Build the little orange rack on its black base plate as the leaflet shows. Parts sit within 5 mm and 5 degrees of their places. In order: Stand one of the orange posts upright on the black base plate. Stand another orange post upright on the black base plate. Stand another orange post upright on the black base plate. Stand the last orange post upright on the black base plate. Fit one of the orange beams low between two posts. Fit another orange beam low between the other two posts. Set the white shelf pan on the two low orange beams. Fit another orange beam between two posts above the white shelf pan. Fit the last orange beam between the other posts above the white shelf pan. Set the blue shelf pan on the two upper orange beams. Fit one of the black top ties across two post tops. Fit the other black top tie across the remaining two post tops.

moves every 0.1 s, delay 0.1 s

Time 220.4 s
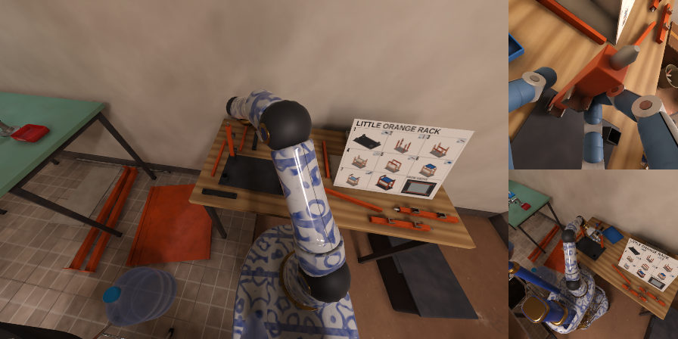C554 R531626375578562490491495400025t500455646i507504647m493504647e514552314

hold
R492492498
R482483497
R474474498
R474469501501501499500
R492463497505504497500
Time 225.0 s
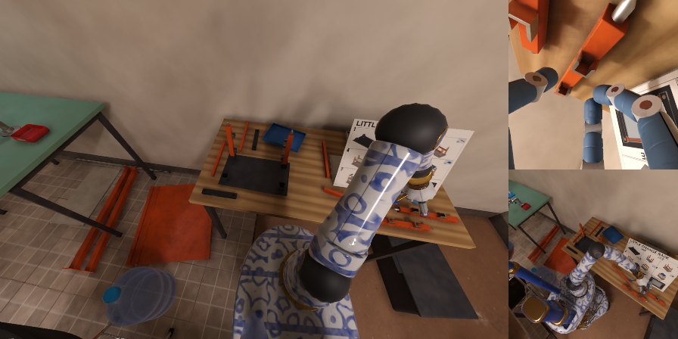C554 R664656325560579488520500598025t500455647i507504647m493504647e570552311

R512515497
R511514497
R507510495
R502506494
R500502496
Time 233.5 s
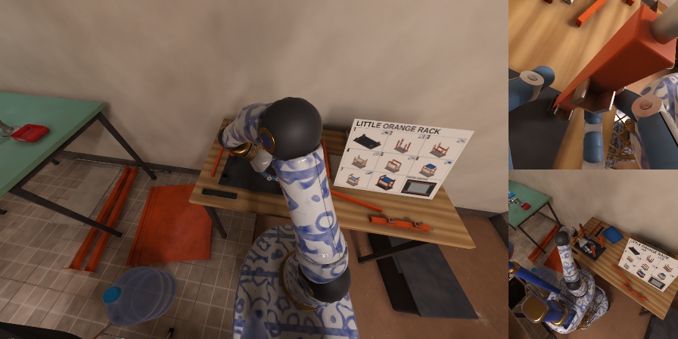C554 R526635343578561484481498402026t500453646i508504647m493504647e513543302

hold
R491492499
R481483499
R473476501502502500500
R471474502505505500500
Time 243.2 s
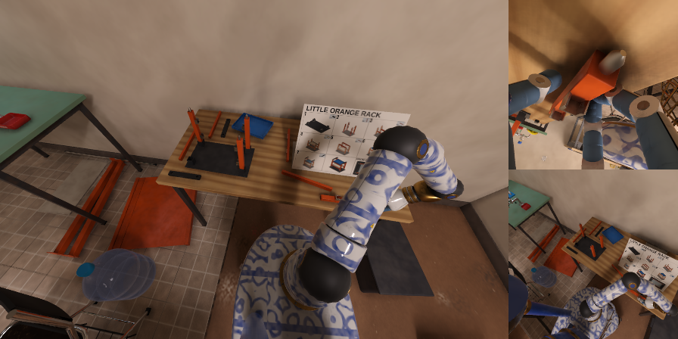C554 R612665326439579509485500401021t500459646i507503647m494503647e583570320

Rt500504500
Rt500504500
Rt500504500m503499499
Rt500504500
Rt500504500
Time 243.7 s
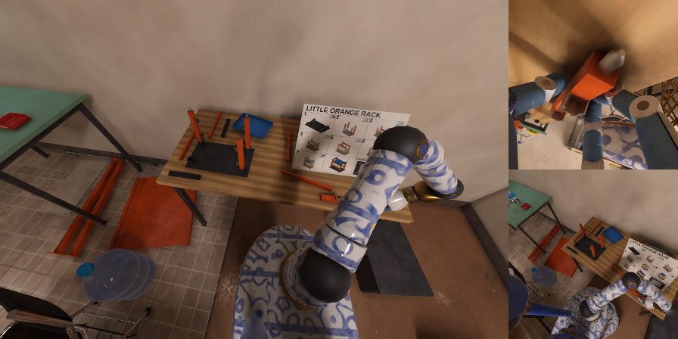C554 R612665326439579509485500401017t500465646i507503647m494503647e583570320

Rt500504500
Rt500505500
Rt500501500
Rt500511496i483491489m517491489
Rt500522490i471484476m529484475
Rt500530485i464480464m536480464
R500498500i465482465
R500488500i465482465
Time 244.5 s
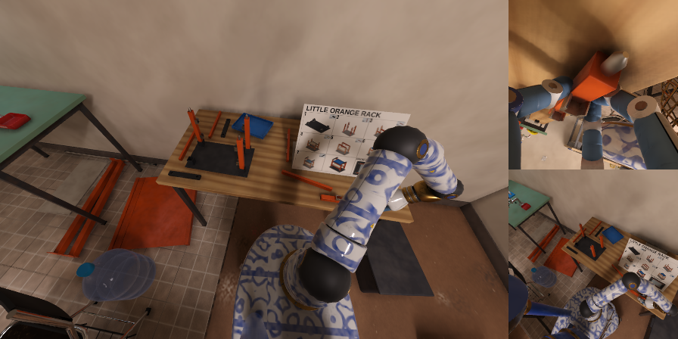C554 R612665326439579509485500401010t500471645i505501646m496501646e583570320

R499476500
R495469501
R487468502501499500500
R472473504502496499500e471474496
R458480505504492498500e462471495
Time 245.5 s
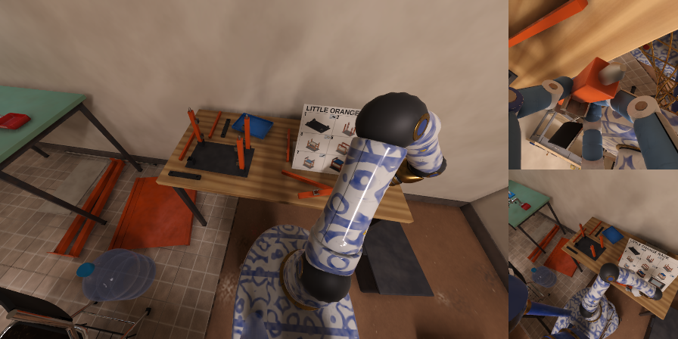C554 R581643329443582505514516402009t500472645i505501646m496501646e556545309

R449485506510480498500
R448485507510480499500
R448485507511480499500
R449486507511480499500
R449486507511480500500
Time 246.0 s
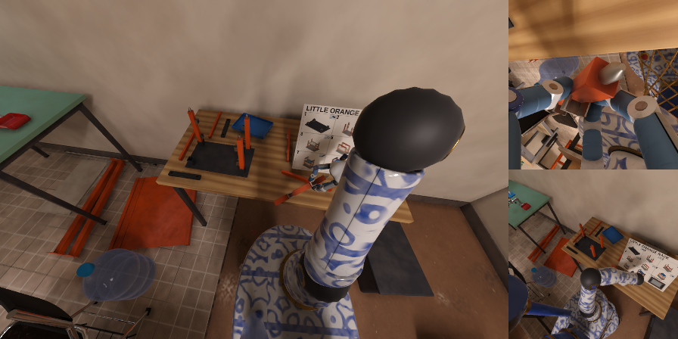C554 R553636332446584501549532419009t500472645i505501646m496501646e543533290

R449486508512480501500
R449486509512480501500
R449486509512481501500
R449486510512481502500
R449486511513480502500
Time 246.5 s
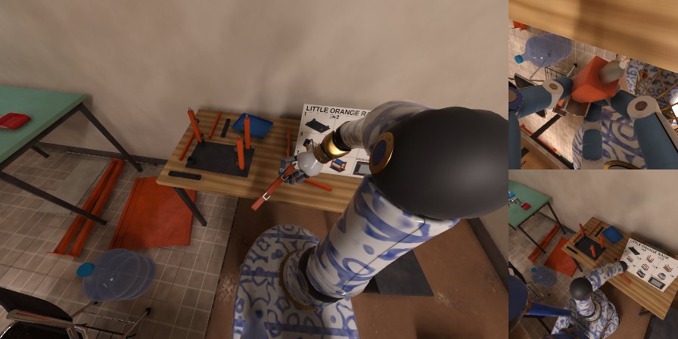C554 R528630335446584499572545447009t500472645i505501646m496501646e540528274

R450487513514480503500
R450488513514480503500
R450488514514481503500
R450488515515481503500
R450488516515481504500
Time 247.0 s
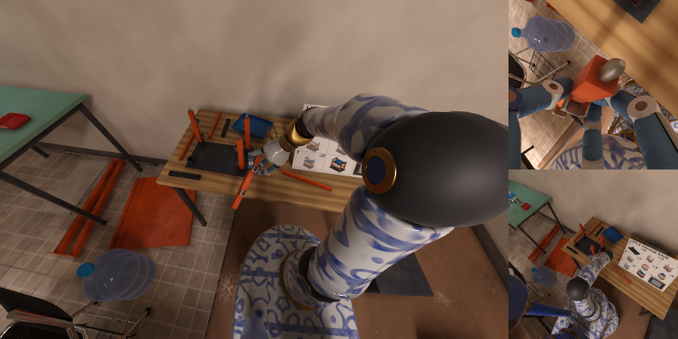C554 R498622342444583499583556493009t500472645i505501646m496501646e537528273

R451489518516481504500
R450489519516481504500
R451490520517481504500
R452490521518481504500
R453491523518482504500
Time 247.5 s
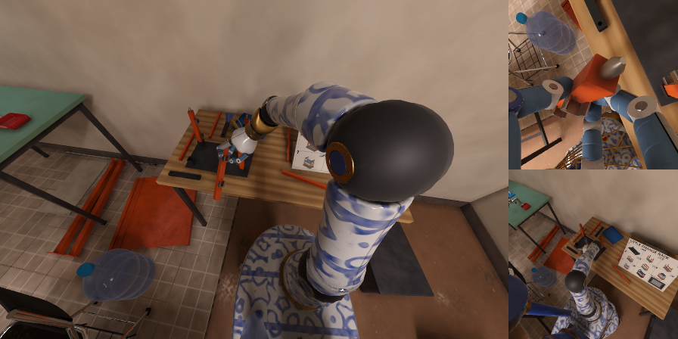C554 R471617351439579502573556539009t500472645i505501646m496501646e530530279

R452492524518482505500e478509519
R452493525519482505500
R453493527520483505500
R455493529521483505500
R455494530522483505500
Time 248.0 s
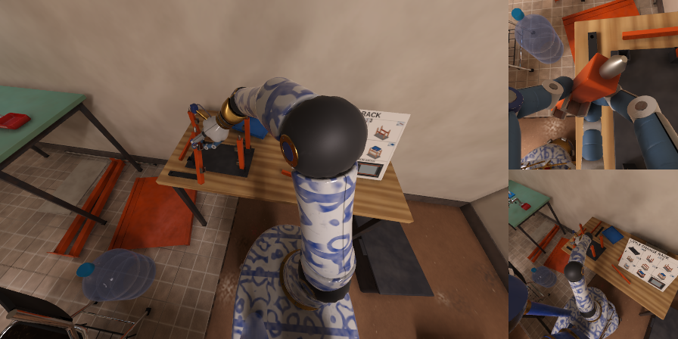C554 R446612363432573506549540577009t500472645i505501646m496501646e519535289

R456496531523484505500
R458497533523485505500
R460499534522486504500
R465501533519488504500
R473503527512493503500
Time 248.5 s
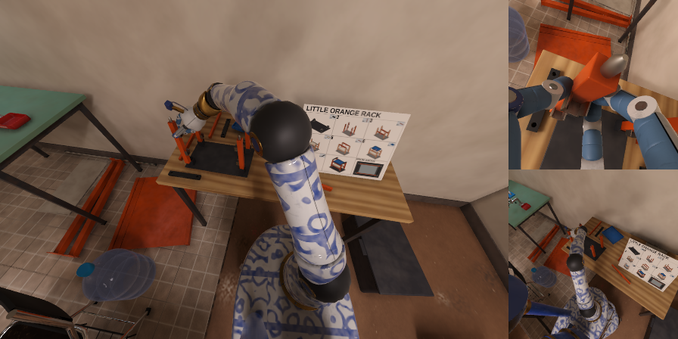C554 R422611378424564512521507597009t500472645i505501646m496501646e509545302

R482504520505498502500
R491502512
hold
hold
R501500500
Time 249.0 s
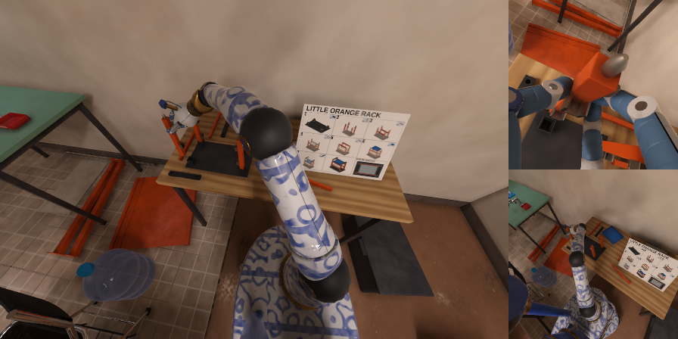C554 R415612385422562513517500599009t500472645i505501646m496501646e504552309

R502501500
R509502499500501500500
R516504497500502499500
R516506497
R512506498499501499500
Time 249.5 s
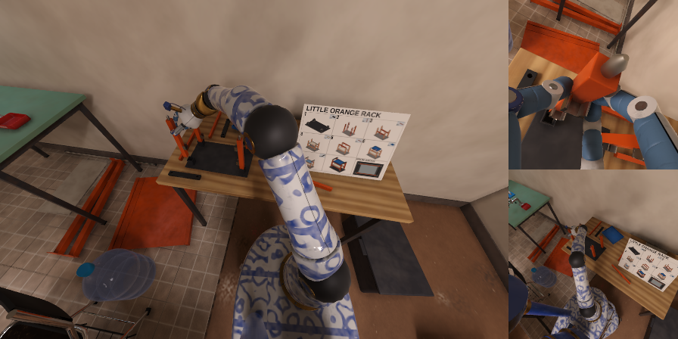C554 R419613385423562515519500598009t500472645i505501646m496501646e506550308

R507508499
R503508499
R501510499
R501509500500500499500
R501505500
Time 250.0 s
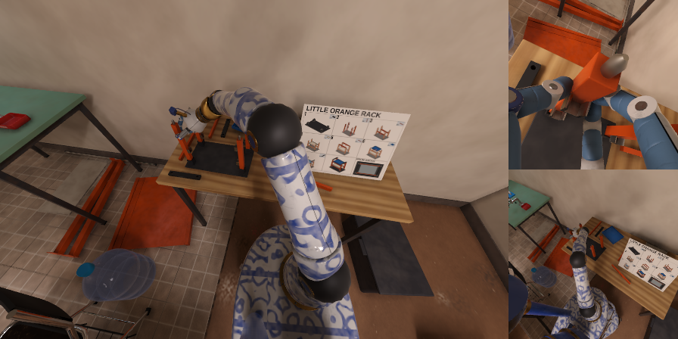C554 R422618384423563515520501598009t500472645i505501646m496501646e508550308

R500501500
hold
hold
R500507500e497502500
R500515500e496505503
R500518500e498505505
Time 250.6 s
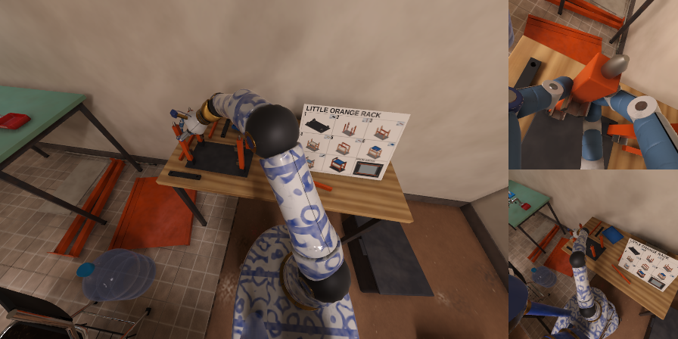C554 R422621384424563515520500598009t500472645i505501646m496501646e507551309

R501515500e499504505
R501509499
hold
hold
hold
Rt500489501i495499495m505498495
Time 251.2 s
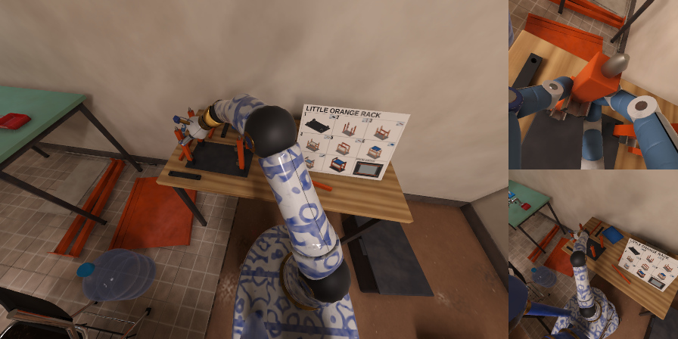C554 R422626384424563515520501598009t500472645i505501646m496501646e506552311

Rt500479500i507506500m493505500
Rt500479500
Rt500482499i507507500m493506500
R500499500t500498501i508506500m492505500
Rt500504501i509506500m491505500
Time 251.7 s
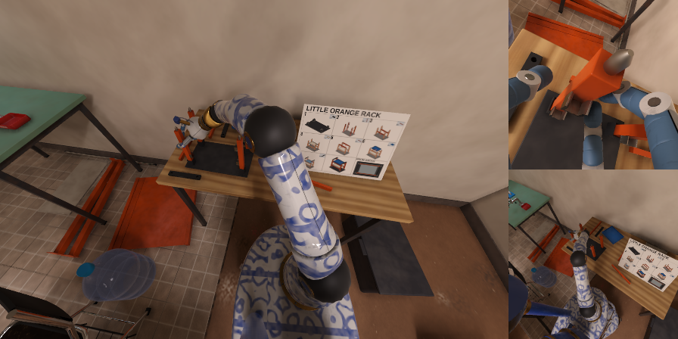C554 R422627384424563515520501598033t500451645i511506646m490505646e506552311

R500500500t500507501i511506501m490506501
Ri512507501m489507501
Ri509505501m489507501
hold
hold
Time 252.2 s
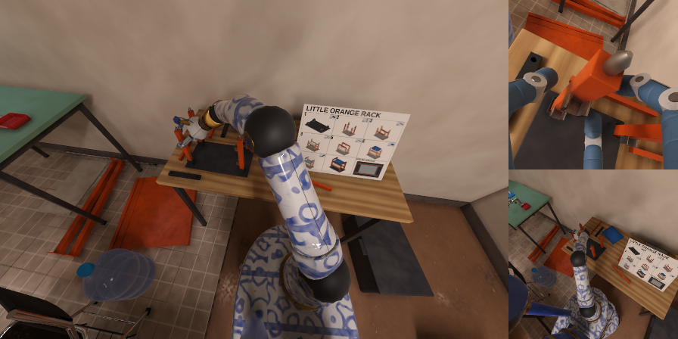C554 R422627384424563515520500598053t500455646i526515646m475514646e506552311

hold
R509491501t500506500i507504500m494504500
R519482501
R528475498499502500500m495503500
R532471494497505499500
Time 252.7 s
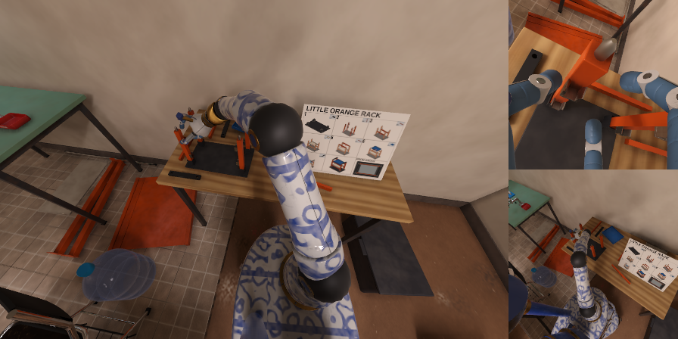C554 R427622385424563515520500598060t500460646i533519647m468519647e508550309

R532467490494511497500
R530465490492515496500
R527468490491517496500
R525474491491517496500
R523481493492517496500
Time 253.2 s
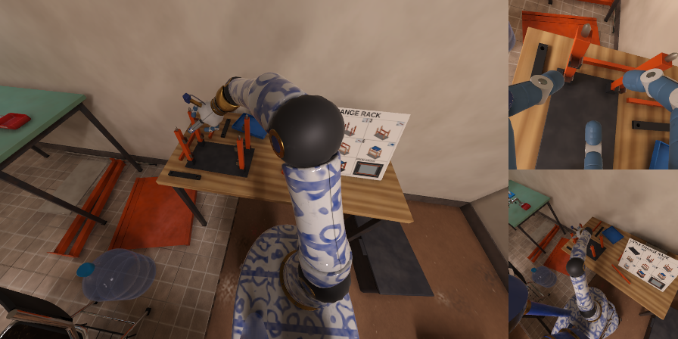C554 R444605380432569525543510590062t500461646i534520647m466520647e516538295

R522486494492518496500
R521490495492518496500
R519494497493516496500
R515498499495513497500
R511500499496509498500
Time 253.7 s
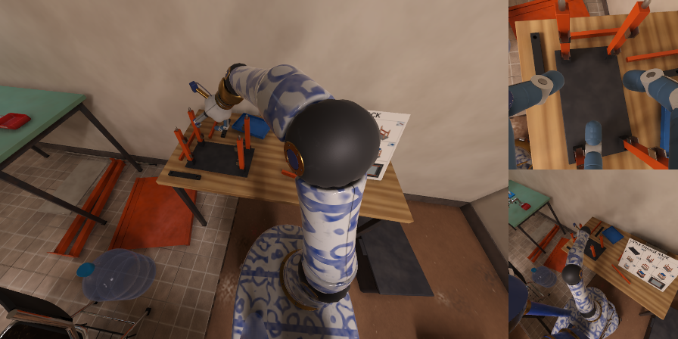C554 R455600378446577534569517571062t500461646i534520647m466520647e520533285

R506501499498505499500
hold
hold
hold
B501502500
B503510500
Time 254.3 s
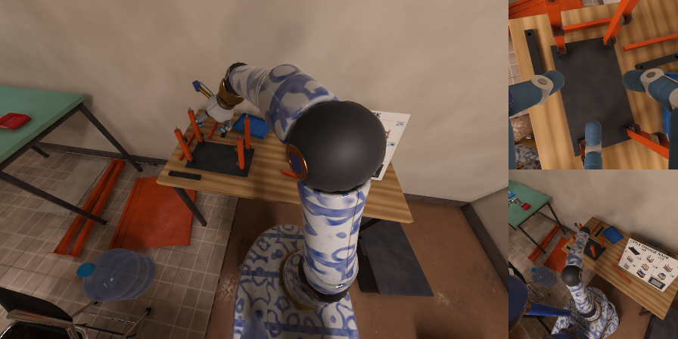C554 R457600378449579535573518565062t500461646i534520647m466520647e520532283

B506520500
B510531500
B513539500
R500500501 B516547500
B518553500
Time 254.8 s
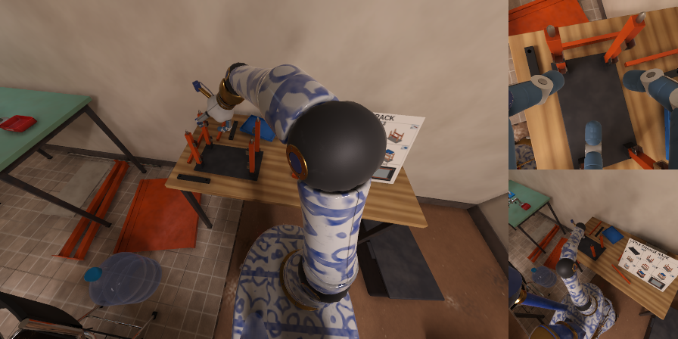C554 R457600378449579535573518566062t500461646i534520647m466520647e523532282

B519557500
B519560500
B520561500
B520560501
B519556501
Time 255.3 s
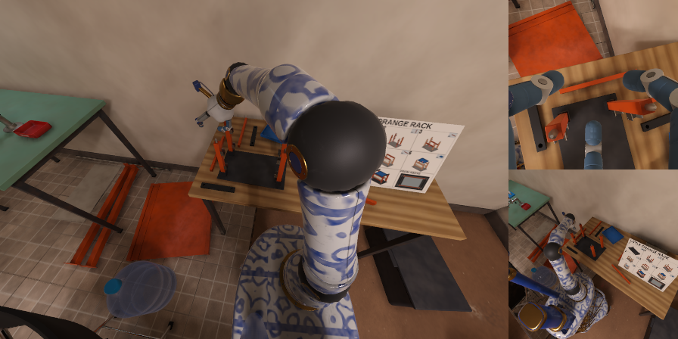C554 R458600378449579535573518566062t500461646i534520647m466520647e524532282

B517552500
B514544500
B512536500
B509527500
B505516500
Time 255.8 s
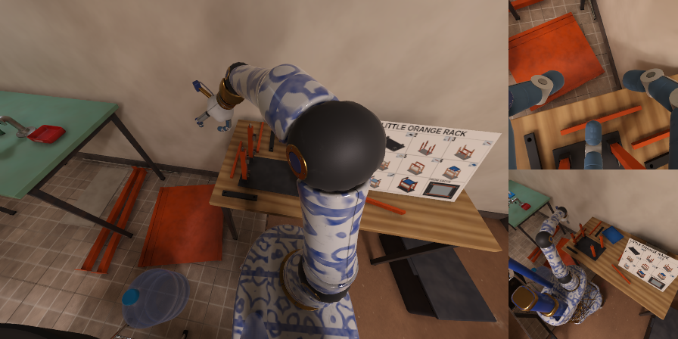C554 R458600378449579535573518565062t500461646i534520647m466520647e522532282

hold
hold
hold
hold
hold
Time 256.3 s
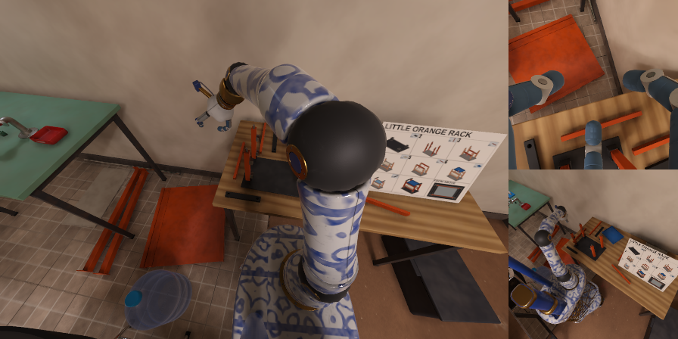C554 R458600378449579535573518565062t500461646i534520647m466520647e520532283

hold
R504501500498503499500
R509503501496507498500
R514505502495511498500
R518507502495514497500
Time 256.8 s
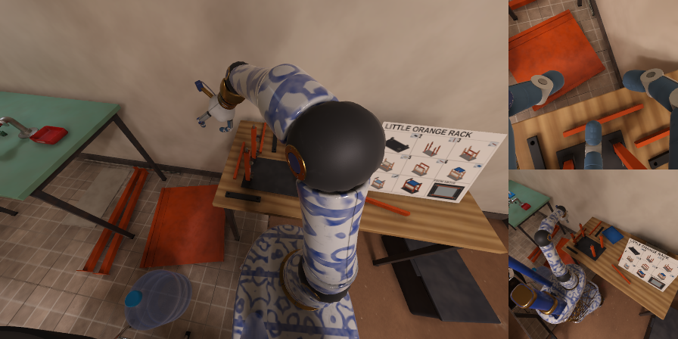C554 R460601379453581535578519560062t500461646i534520647m466520647e520533283

R519510503495516496500
R519513505495517496500
R520516508495517496500
R519517508496517496500
R518519509496517495500
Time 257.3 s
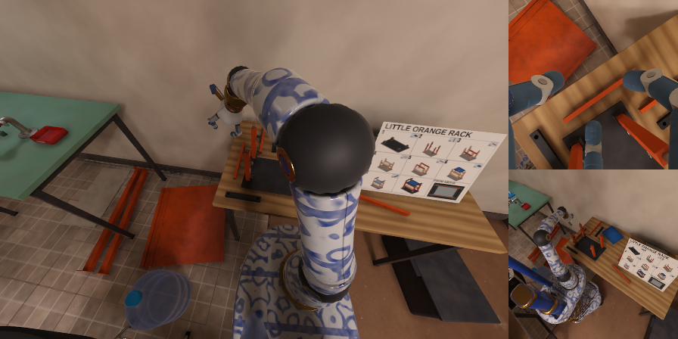C554 R471608382470587539593518532062t500461646i534520647m466520647e518533283

R517522510496517495500
R516525511496517495500
R514526511497517495500
R511528510498516494500
R508528509498514494500
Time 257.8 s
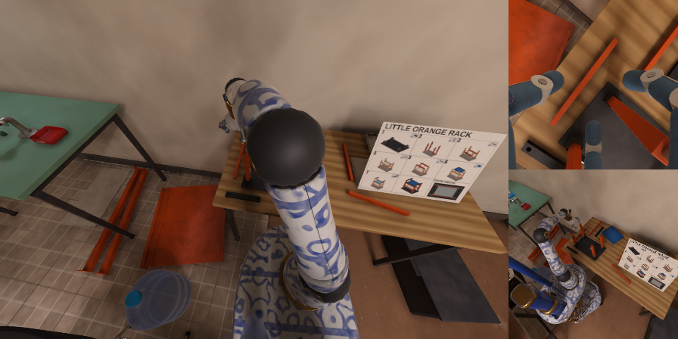C554 R480621387490591539599510500062t500461646i534520647m466520647e509538287

R505525506499512496500
R503520503499509497500
R501511501
hold
R501500500
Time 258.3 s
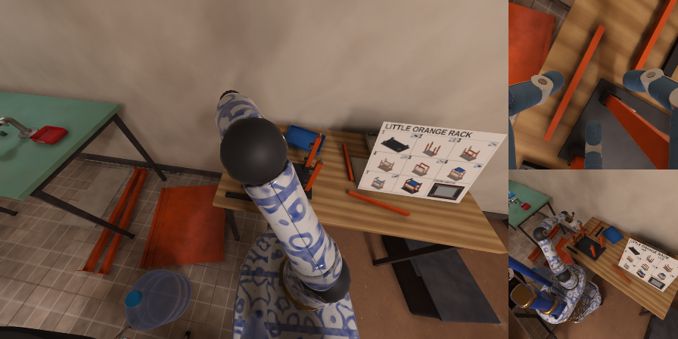C554 R482631390502593538599504484062t500461646i534520647m466520647e499544292

hold
R500501500t500502500i498499500m502498500
R499507499497500499500t500508500i493496500m507496500
R497514499493500498500t500511500i490494500m510494500
R495522499488500497500t500508500i493496500m507496500
R495528499485500496500t500507498i490494497m510494497
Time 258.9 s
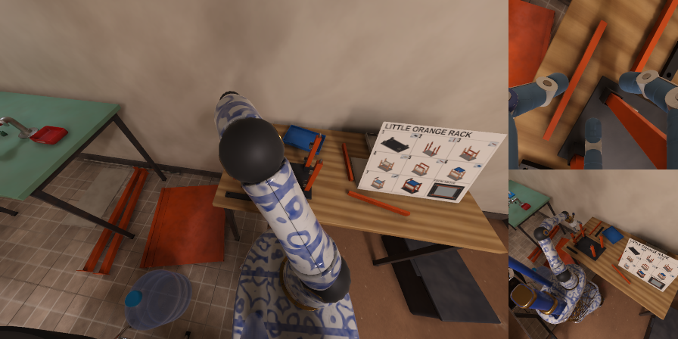C554 R482634389504594534599502484050t500468646i529517647m471517647e498546294

R495532499484500496500t500501500i499499500m501499500
R495532498485500496500t500503500i495497499m505497499
R496528498487500496500t500512496i485491493m515491493
R497524499489500497500t500500501i500500501m500500501
R498521499492500499500t500507498i491495497m509495497
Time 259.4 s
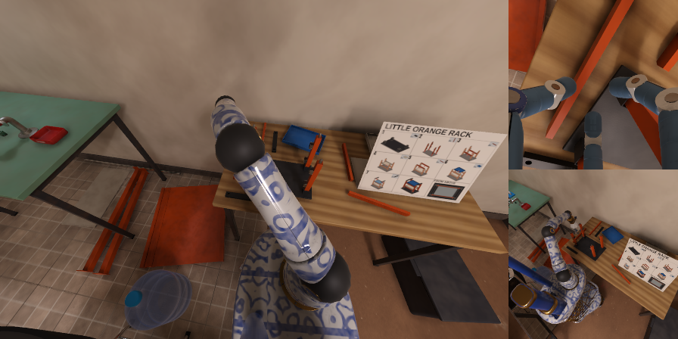C554 R480650387512599507598489485030t500476645i520511645m481511645e492561309

R499519499495500499500t500494503i508505504m492505504
R500517499
R502517500499500500500t500495502
R503516500m496502501
R503514500
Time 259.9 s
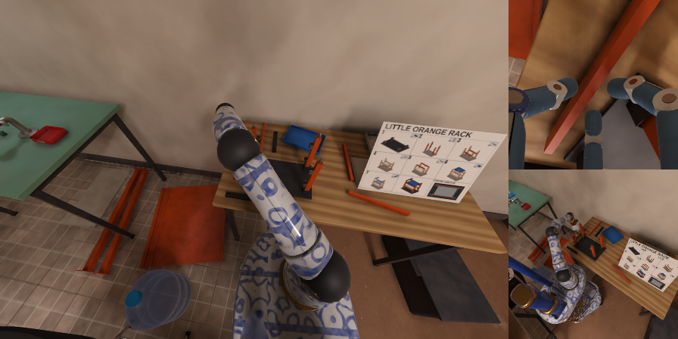C554 R479661387514599498598486486033t500474647i521512646m479512646e490569315

R501509499
hold
R500500500500500500500
hold
Rt500503500i498499500m502499500
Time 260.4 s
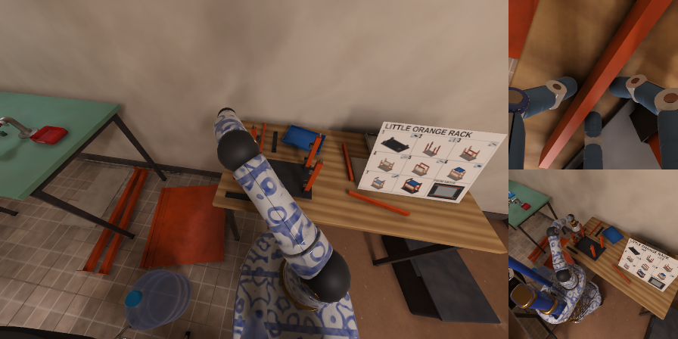C554 R480665387514599498598486486035t500474647i522513646m478513646e490571315

Rt500505500i496498500m504498500
Rt500505500
Rt500505500i496498500m504498500
Rt500505500i496498500m504498500
Rt500505500i496498500m504498500
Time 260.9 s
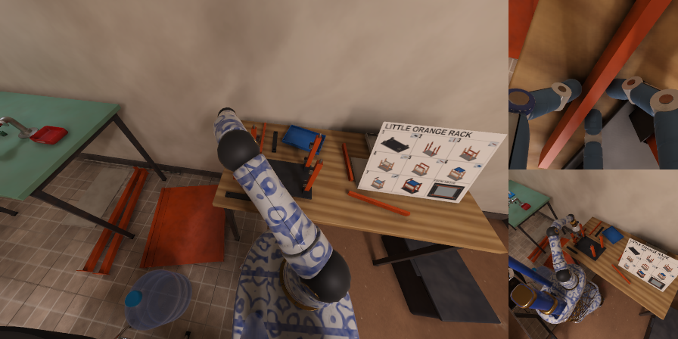C554 R480665387514599498598486486027t500479647i519511646m481511646e490571316

Rt500503500i496498500m504498500
Rt500499500i496497500m504497500
Ri496497500m500499500
Ri496497500
Ri495497500
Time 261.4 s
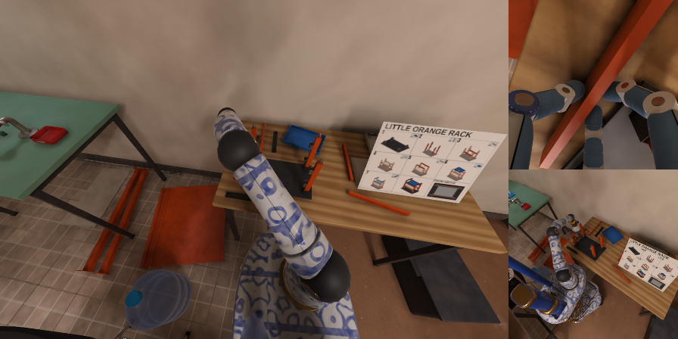C554 R480665387514599498598486486018t500481647i514508647m486508647e490571316

Ri495497500
Ri495496500
Ri497497499
Rt500513494i486491490m514492492
Rt500524487i474484478m527485481
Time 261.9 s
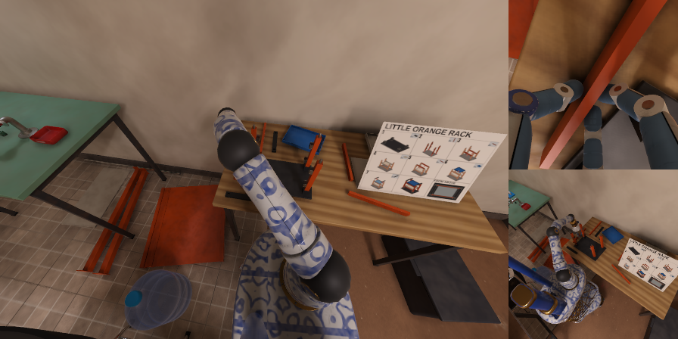C554 R480665387514599498598486486016t500481647i509506648m484509647e490571316

Rt500531480i468480468m533481471
R500499500t500529481i472480471m527483476
Rt500528482
Ri473480472
hold
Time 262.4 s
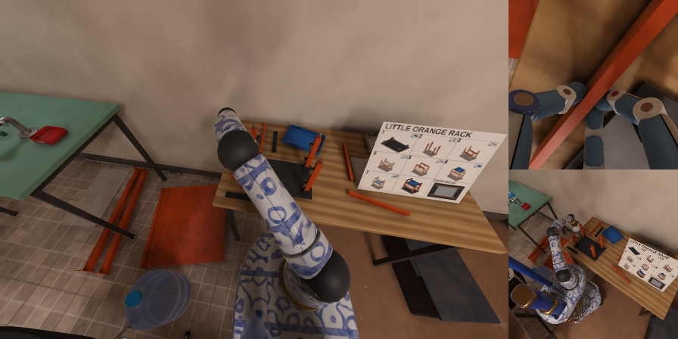C554 R480665387514599498598486486005t500484645i502506644m493505642e490571316

R500499500
R500495500e498497499
R500488500e498490499
R500481499e499483499
R501476500e500479499
R500474500e501477499
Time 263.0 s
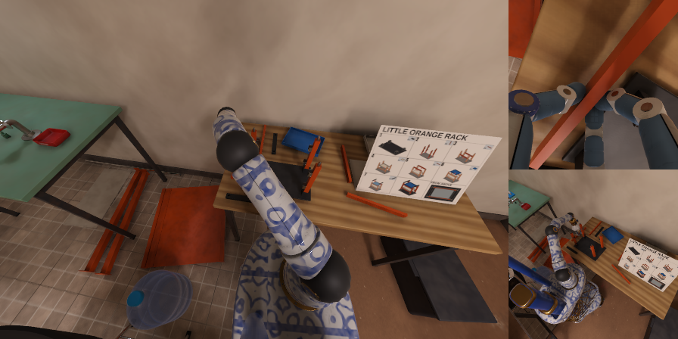C554 R480664387514599498598486486005t500484645i502506644m493505642e490572315

R500476500e501478500
R501480500e500480500
R501481500e499481500
R500479500e500480500
R500479499e500480500
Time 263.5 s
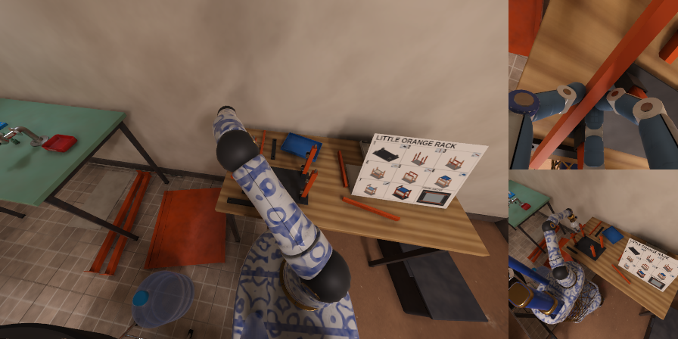C554 R480663387514599498598486486005t500484645i502506644m493505642e490571315

R500481500e500480500
R500482500e500480501
R500484500e499481501
R500489500e499487501
R500496500
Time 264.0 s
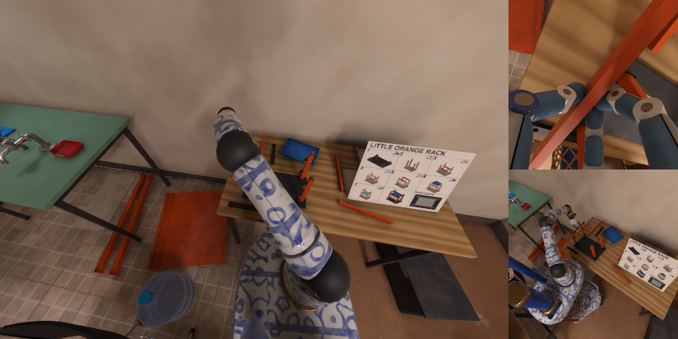C554 R480664387514599498598486486005t500484645i502506644m493505642e489571315

hold
hold
hold
hold
R499486500501499500500
R498472499501497501500
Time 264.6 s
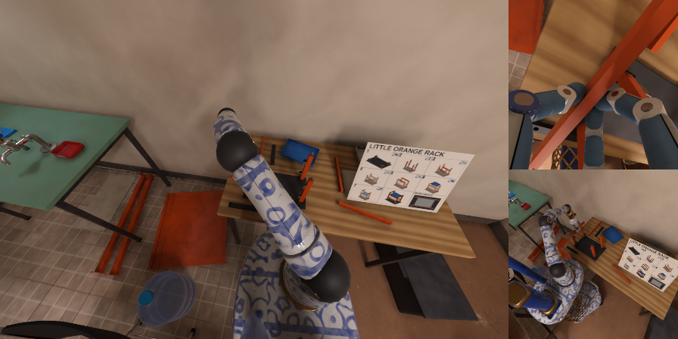C554 R480665387514599498598486486005t500484645i502506644m493505642e489571315

R497460499503491502500
R495453501506485503500
R496447504507480502500
R500447508507476502500
R509450514506471501500
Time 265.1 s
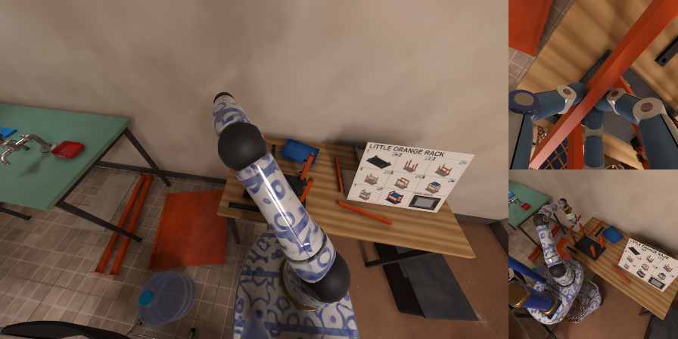C554 R478644388510599508599490506005t500484645i502506644m492505642e494558308

R519456519505467500500
R532469522503465498500
R542483522500465497500
R548500517498467497500
R548515511496471497500
